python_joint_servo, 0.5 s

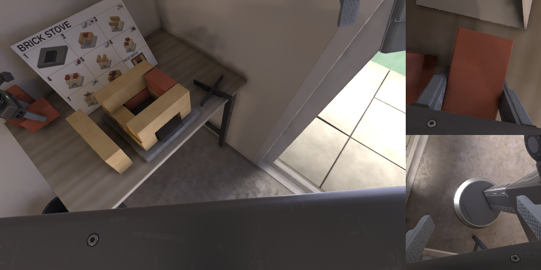R joints 164 8 -138 113 -72 81 -104, 322 -212 1246, -41 -21 -89, -90 25 35, 110. L joints 86 59 -119 58 -43 28 -126, 571 582 791, 25 -26 -93, -71 -70 0, 57. Torso joints 704. Base. Camera 117 -3 1381, 47 -4 -88, -8 -100 0
right.servo_j([2.870, 0.137, -2.407, 1.967, -1.260, 1.415, -1.816])
right.gripper.move(0.110)
left.servo_j([1.506, 1.032, -2.073, 1.019, -0.758, 0.484, -2.195])
left.gripper.move(0.057)
torso.move(0.704)
base.move(0.000, 0.000, 0.000)

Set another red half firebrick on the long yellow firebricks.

right.servo_j([2.871, 0.146, -2.402, 1.974, -1.258, 1.411, -1.808])
left.servo_j([1.847, 1.111, -2.061, 1.186, -1.084, 0.432, -2.170])
left.gripper.move(0.047)
